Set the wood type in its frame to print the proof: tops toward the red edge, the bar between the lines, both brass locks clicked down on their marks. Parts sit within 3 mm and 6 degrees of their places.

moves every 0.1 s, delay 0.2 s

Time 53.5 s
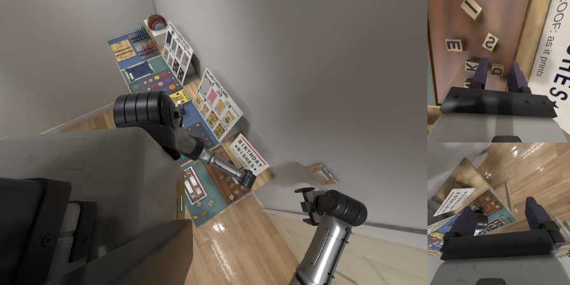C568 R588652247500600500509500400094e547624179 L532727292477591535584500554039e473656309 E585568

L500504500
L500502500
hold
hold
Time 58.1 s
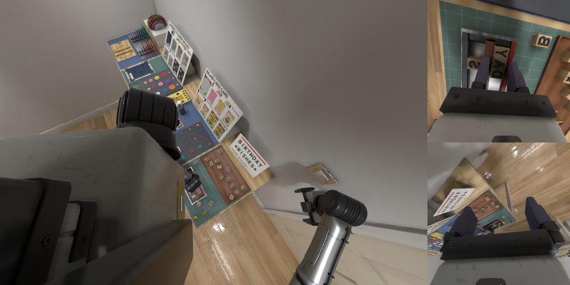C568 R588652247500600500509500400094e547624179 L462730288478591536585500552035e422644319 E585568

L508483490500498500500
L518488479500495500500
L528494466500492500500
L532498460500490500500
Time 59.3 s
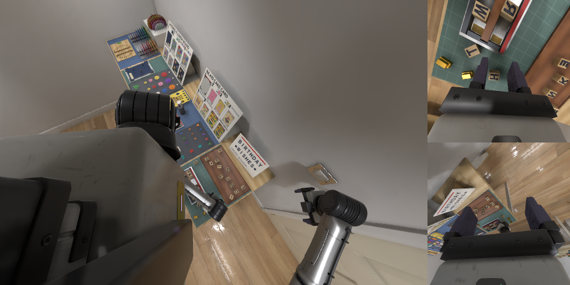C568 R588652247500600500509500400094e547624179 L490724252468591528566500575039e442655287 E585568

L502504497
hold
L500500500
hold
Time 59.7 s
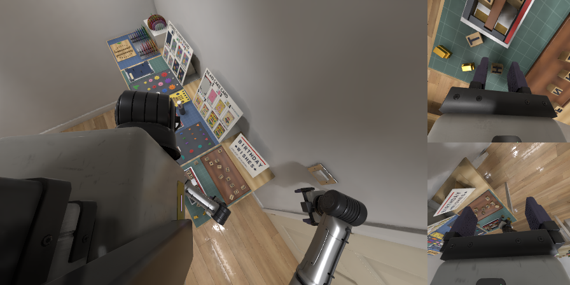C568 R588652247500600500509500400094e547624179 L493726249467591527564500577039e446656282 E585568

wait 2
L500510500
L500517500500501500481
L501514500
L501507500
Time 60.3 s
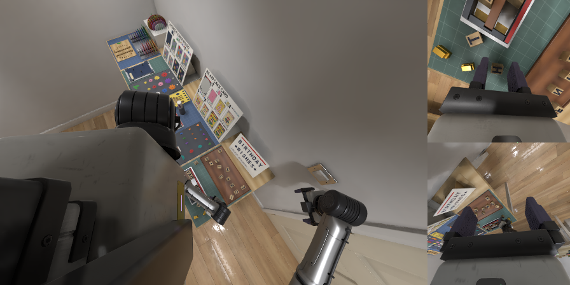C568 R588652247500600500509500400094e547624179 L493727249467591527564500577039e447656282 E585568

hold
hold
hold
hold
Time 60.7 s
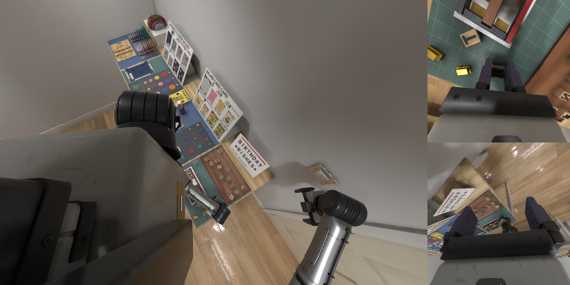C568 R588652247500600500509500400094e547624179 L493731249468591527565500576025e449656282 E585568

L500500500500500500493
L500500500500500500504
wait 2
L500488500
L498477501
L493475508500502500500
L485480518500505500500
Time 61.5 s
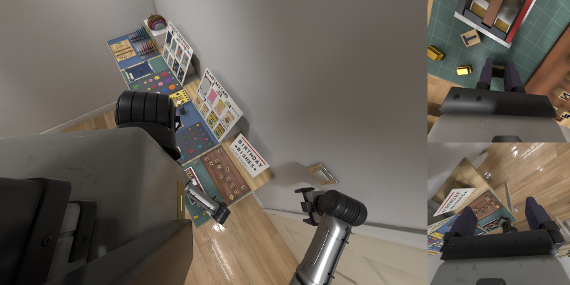C568 R588652247500600500509500400094e547624179 L493729249468591527565500576025e448656282 E585568

L473489531500510500500
L463496542501513500500
L459500549501514500500
L460501548500514500500
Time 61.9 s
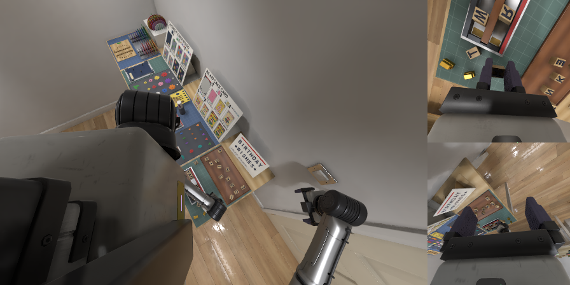C568 R588652247500600500509500400094e547624179 L487721256470591529570500571025e439655290 E585568

L467502538500512500500
L476504528500509500500
L486505516500505500500
L493505509500502501500
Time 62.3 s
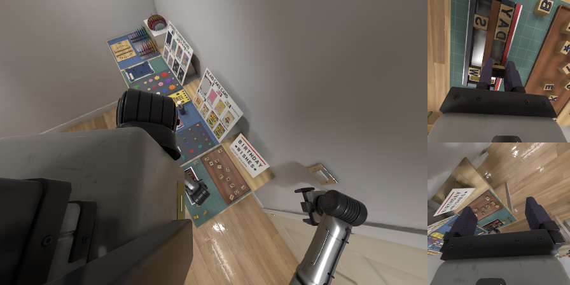C568 R588652247500600500509500400094e547624179 L471721275477591535583500556025e426648310 E585568

L497503503500501501500
L499501501
hold
hold
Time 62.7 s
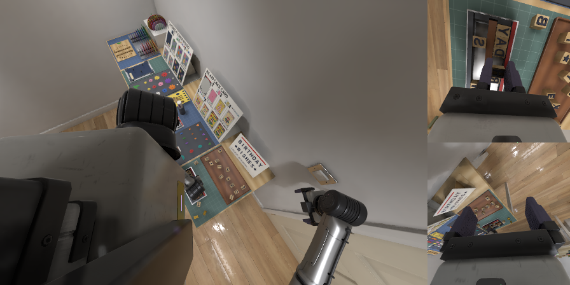C568 R588652247500600500509500400094e547624179 L466723280478591536586500552025e424646315 E585568

L497505505
L494509510
L495512510
L498512505
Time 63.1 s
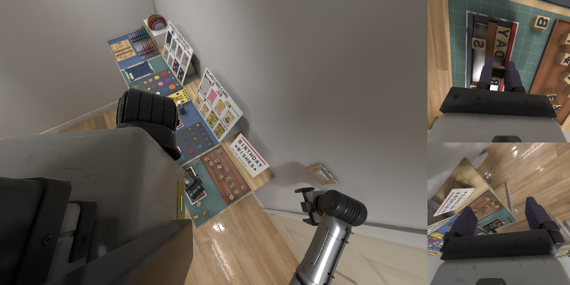C568 R588652247500600500509500400094e547624179 L466724281478591536586500552025e424646315 E585568

L500511501
L499509500500500499514
L499506501500500499510
hold
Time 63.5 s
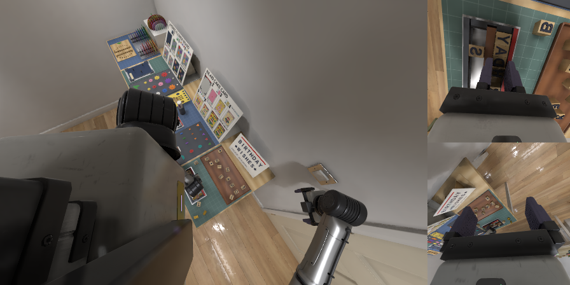C568 R588652247500600500509500400094e547624179 L464729283478591536586500552025e424646316 E585568

hold
hold
hold
hold
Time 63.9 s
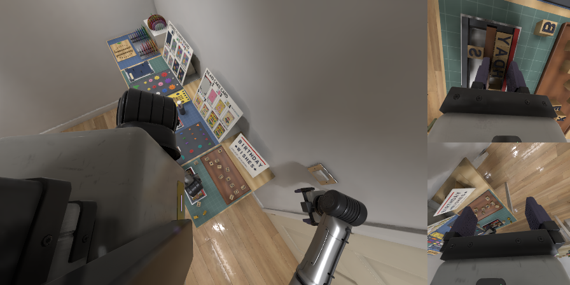C568 R588652247500600500509500400094e547624179 L464730284479591536586500552035e424646316 E585568

hold
L500491500
L501483498500499500500
L503483487500491500500
L506488473500482500500
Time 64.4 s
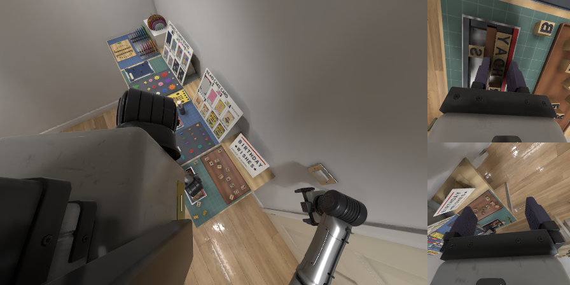C568 R588652247500600500509500400094e547624179 L464727283479591536586500552035e424646316 E585568

L509493458500473500500
L511497451500468501500
L513500447500465501500
L514501447500465500500
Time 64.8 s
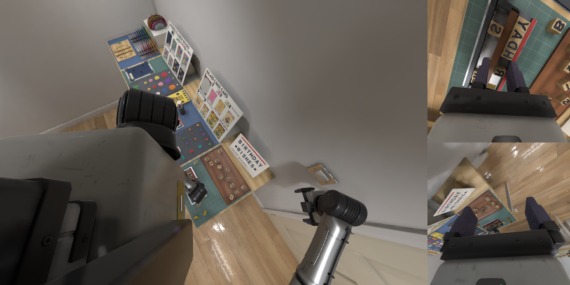C568 R588652247500600500509500400094e547624179 L467723270469591528566500575035e422647306 E585568

L512502456500472500500
L508504468500479500500
L505506482500487500500
L502506490500494500500
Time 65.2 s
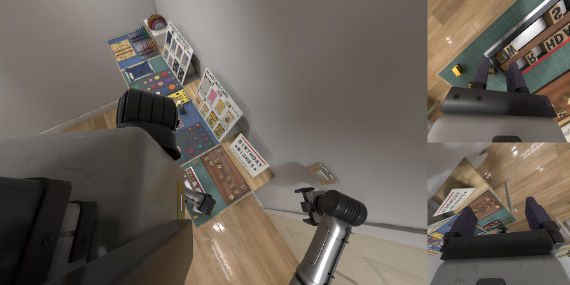C568 R588652247500600500509500400094e547624179 L472724250459590511526500596035e425649283 E585568

hold
hold
hold
L500500500
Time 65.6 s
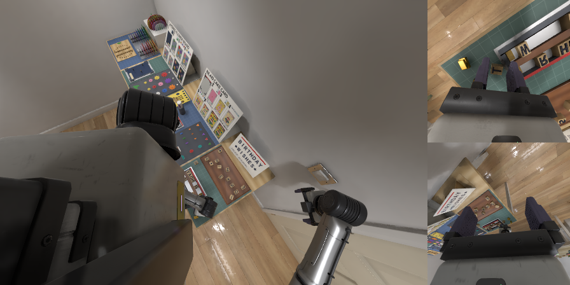C568 R588652247500600500509500400094e547624179 L473725246458590508518500598035e427649278 E585568

L500502500500500500496
L501509500
L502516500500501500485
L502514499
L501507499
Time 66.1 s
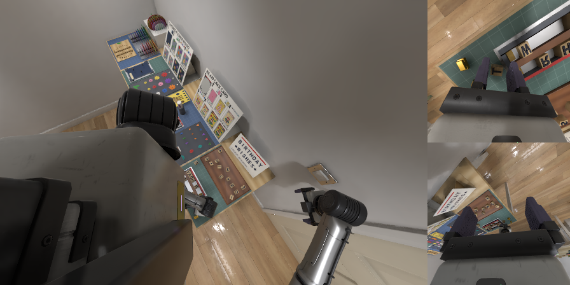C568 R588652247500600500509500400094e547624179 L473728246458590508518500598032e428649278 E585568

L500504500
hold
L500503500500500499493
hold
L500501500
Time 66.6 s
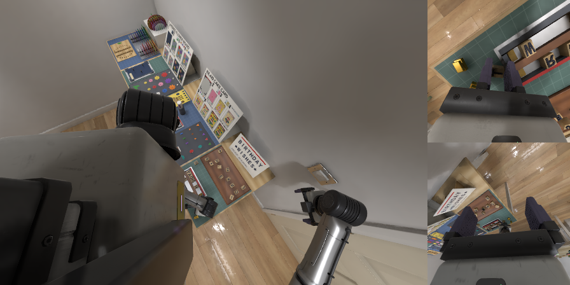C568 R588653247500600500509500400094e547624179 L474730246458590508519500598025e430650277 E585568

L500490500
L500477500500501500500
L499475503500509501500
L499482508500519501500
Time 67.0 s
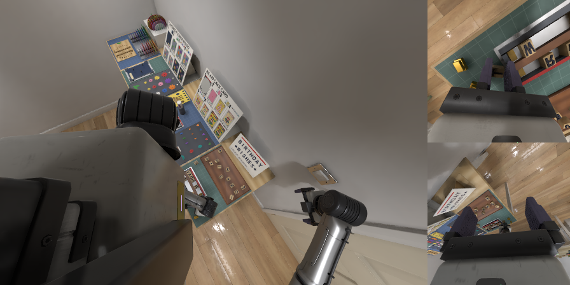C568 R588652247500600500509500400094e547624179 L474729246459591508519500598025e429650278 E585568

L499491515500534500500
L499497520500547500500
L501500521500553500500
L502500520500554500500
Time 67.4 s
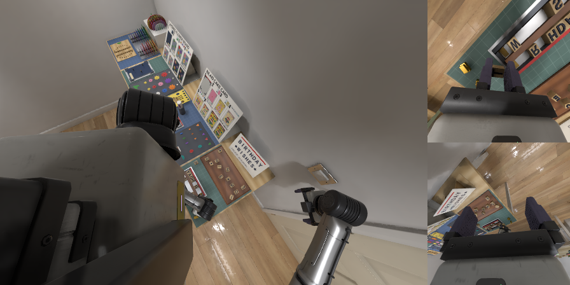C568 R588652247500600500509500400094e547624179 L474721249462591519545500589025e428650284 E585568

L502500519500553500500
L502500518500553500500
L503500516500553500500
L504500514500553500500
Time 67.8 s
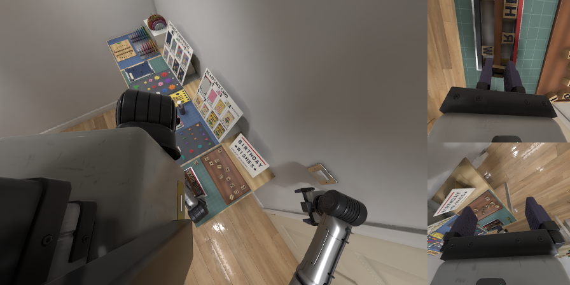C568 R588652247500600500509500400094e547624179 L474721258487591540595500531025e434653302 E585568

L503500512500553500500
L503500511500554500500
L501501510500554500500
L500501509500553500500e529488540
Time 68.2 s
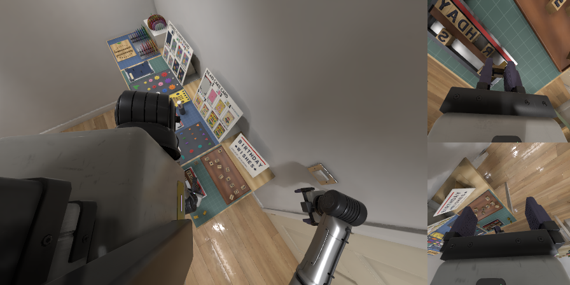C568 R588652247500600500509500400094e547624179 L475721264520590538589499454025e442651320 E585568

L499500507500553501500
L499500507500553501500
L496500507500553500500
L494500507500553500500
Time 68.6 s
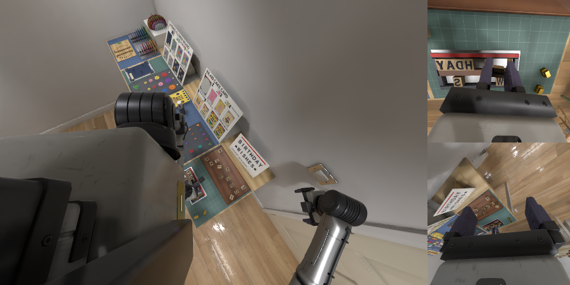C568 R588652247500600500509500400094e547624179 L475721268541590512529500404025e454646337 E585568

L493500507499553501500
L493501507499552501500
L494501507500543500500e534485515
L495502504500532500500e528490507
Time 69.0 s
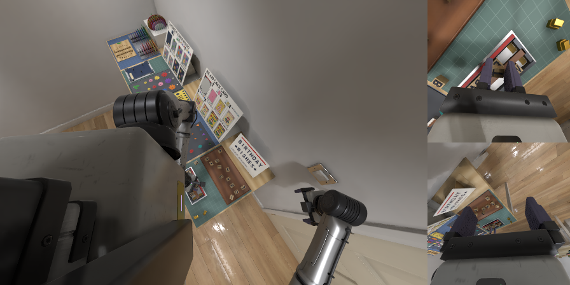C568 R588652247500600500509500400094e547624179 L473721271537591480452500412025e467638350 E585568

L497504502500519501500
L498504502500509501500
hold
L500501500500501500500
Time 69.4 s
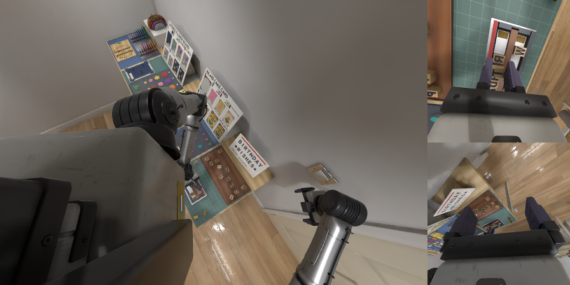C568 R588652247500600500509500400094e547624179 L471722273523591465416500446025e478634355 E585568

hold
hold
L501504499
L502509498
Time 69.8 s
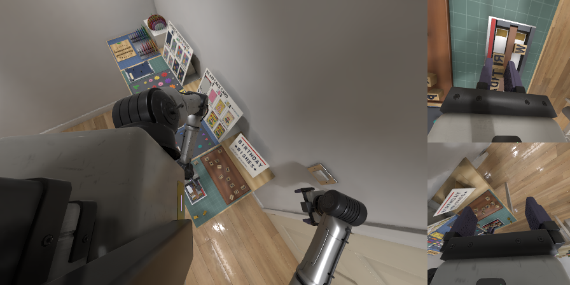C568 R588652247500600500509500400094e547624179 L470722273522591464414500449025e479633355 E585568

L501512498
L499512500
L498511502
L499509502500500500514
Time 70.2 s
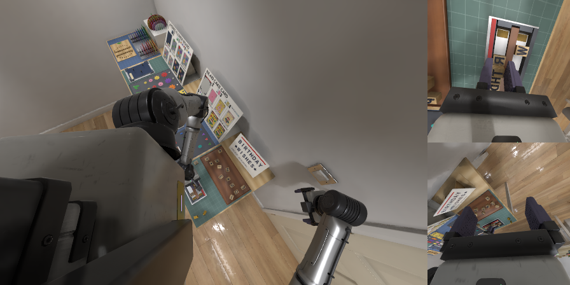C568 R588652247500600500509500400094e547624179 L471726273522591464414500448025e479635353 E585568

L499505500500500500510
L500501500
hold
hold
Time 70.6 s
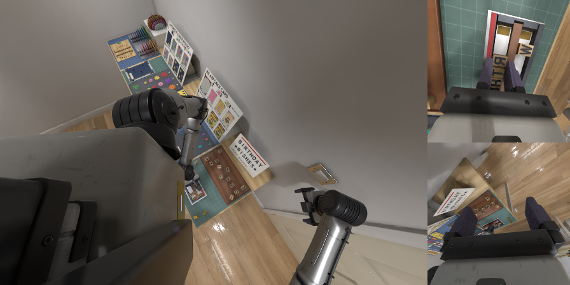C568 R588652247500600500509500400094e547624179 L470729273522591464414500448025e478636351 E585568

hold
hold
hold
L500492500
L501484501500498500504
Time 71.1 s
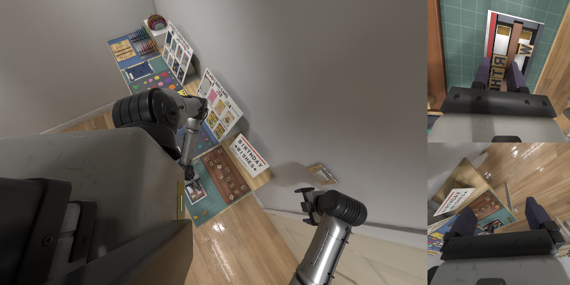C568 R588652247500600500509500400094e547624179 L470729273522591464414500448035e478636352 E585568

L508484505500488500500
L516490510500476500500
L523495515500464500500
L528498520500455500500
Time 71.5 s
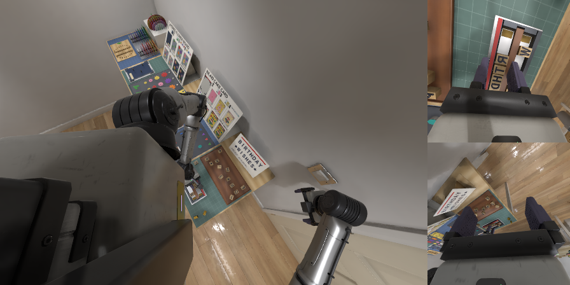C568 R588652247500600500509500400094e547624179 L473724275526591467421500439039e477634354 E585568

L530500522500451499500
L529501523500451499500e486504496
L527500524500451500500
L527500523500451500500
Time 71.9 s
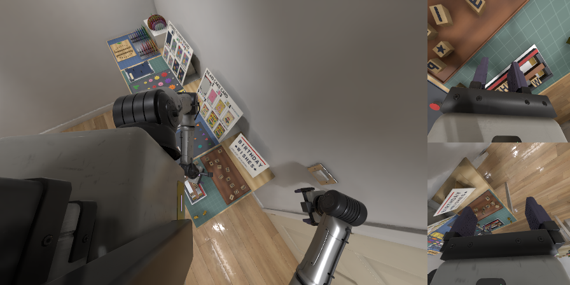C568 R588652247500600500509500400094e547624179 L486723284541591493484500401039e467634355 E585568

L524500523501451500500
L523500522501451500500
L522500522501451500500
L522500521500451500500
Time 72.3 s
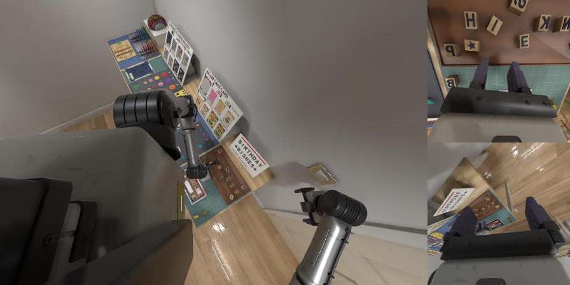C568 R588653247500600500509500400094e547624179 L496723294535591522553500415039e463638351 E585568

L520500519500451500500
L519500518501453500500
L515502514501461500500
L511504510500472500500
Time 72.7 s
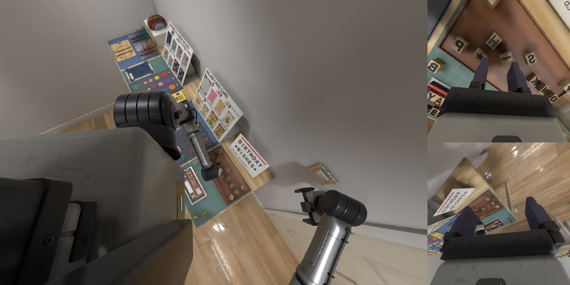C568 R588653247500600500509500400094e547624179 L504723302515591539593500464039e462641347 E585568

L507506506500483500500
L504506503500491500500
hold
hold
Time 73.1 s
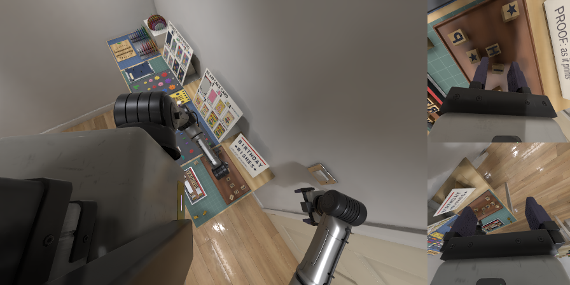C568 R588653247500600500509500400094e547624179 L508725306499591542600500500039e463644342 E585568

hold
L501507500500500499500
L501514500500499499481
L500512500500499500500
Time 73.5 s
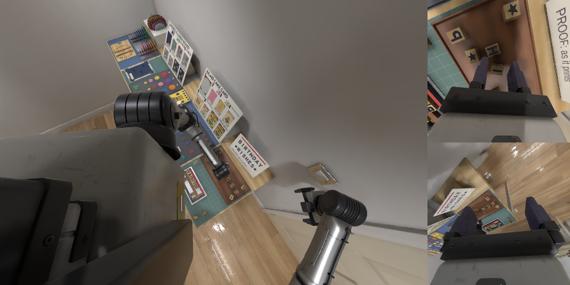C568 R588653247500600500509500400094e547624179 L509726306499591542600500502039e463644342 E585568

L500506500
hold
hold
hold
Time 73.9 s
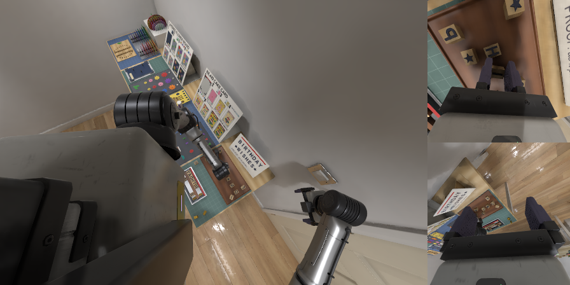C568 R588652247500600500509500400094e547624179 L509730306499591542600500503025e464646340 E585568

L500501500500500500493
L500501500500500500504
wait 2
L500488500
L499477499
L493477493500497500500
L485485484500494500500
L474492469500489500500
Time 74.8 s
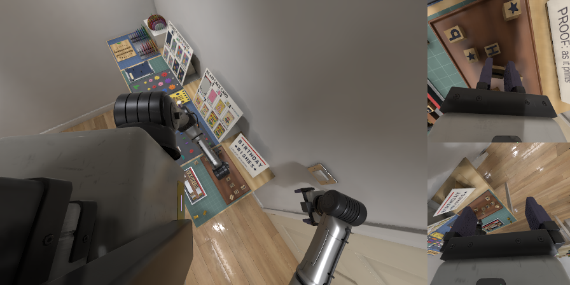C568 R588653247500600500509500400094e547624179 L509725306499591542600500503025e463644342 E585568

L465497459501485500500e484513475
L460500454500483501500
L460501453500482500500
L460500453500482500500
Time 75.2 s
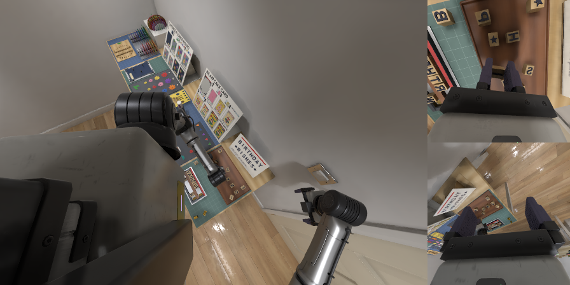C568 R588653247500600500509500400094e547624179 L499721294493591541598499518025e457647336 E585568

L462500455500484500500
L469502463500487501500
L477504472500490501500
L486505484500494500500
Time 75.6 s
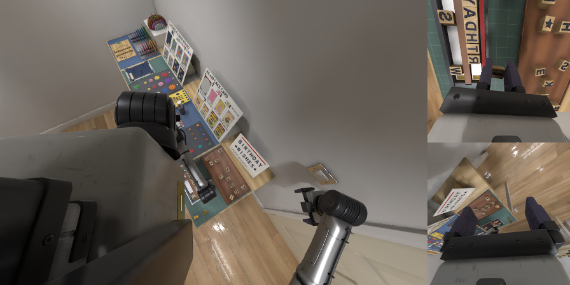C568 R588652247500600500509500400094e547624179 L482721275483591538591500542025e447652321 E585568

L493504492500497500500
L498503498
L500501499
hold
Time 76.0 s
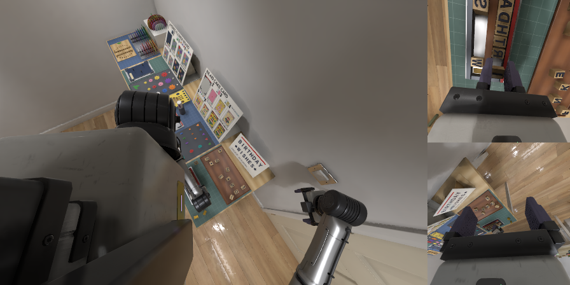C568 R588652247500600500509500400094e547624179 L475723266478590537586500551025e443653314 E585568

hold
L497505506
L494510512
L493512512
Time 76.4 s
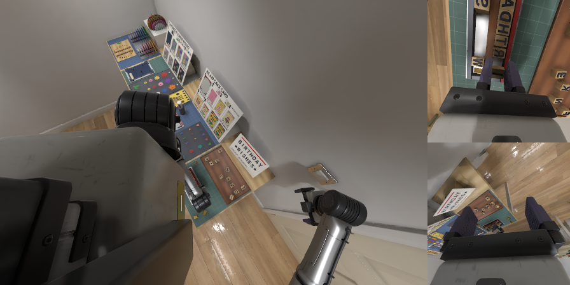C568 R588652247500600500509500400094e547624179 L474724267478591536586500551025e443653314 E585568

L496512506
L497511503
L498508503500499499515
L498504503500499500510
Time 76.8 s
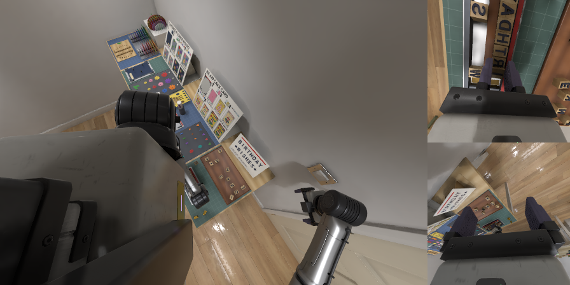C568 R588652247500600500509500400094e547624179 L472728270478591536586500551025e442652316 E585568

L499502502500500500500
hold
L500500500
hold
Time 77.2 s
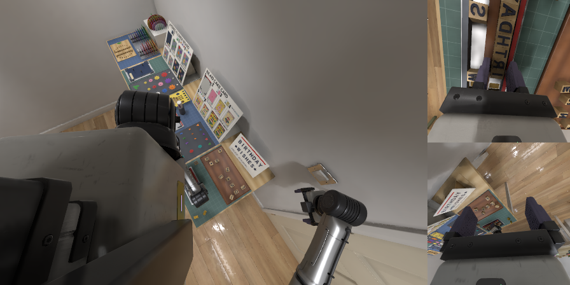C568 R588652247500600500509500400094e547624179 L472730271478591536586500552035e442652316 E585568

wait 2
L500491500
L500483502500500500504
L498483515
L497488531
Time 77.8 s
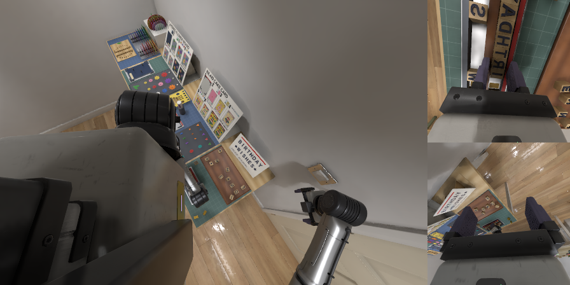C568 R588652247500600500509500400094e547624179 L472729271478591536586500552035e442652316 E585568

L496494548500499500500
L495498557
L494500561
L495500559
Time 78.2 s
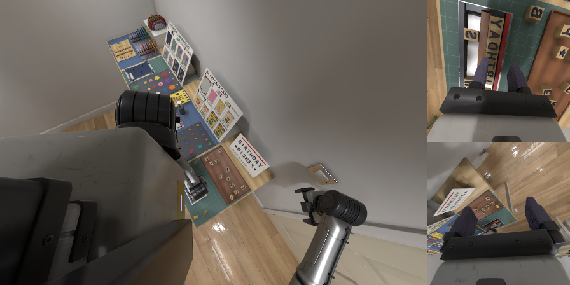C568 R588652247500600500509500400094e547624179 L471723283478591536585500552039e439648327 E585568

L496502548500499500500
L497505536
L498506521
L499506510
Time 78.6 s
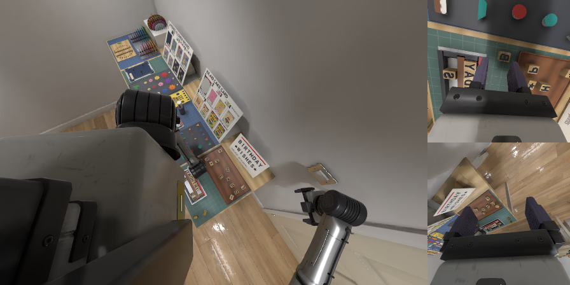C568 R588652247500600500509500400094e547624179 L469723307478591536585500553039e437637345 E585568

L500503503
L500501501
hold
hold
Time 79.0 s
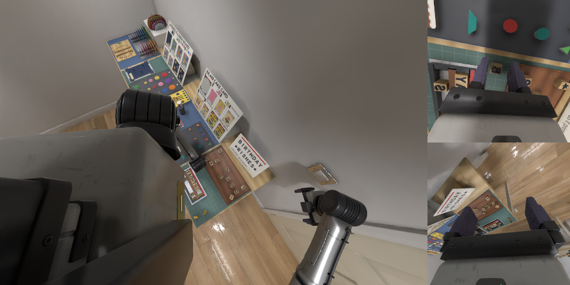C568 R588652247500600500509500400094e547624179 L468726313478591536585500553039e437635347 E585568

L500509499500501500500
L499517499500502500481
L499515498500502500500
L499507499
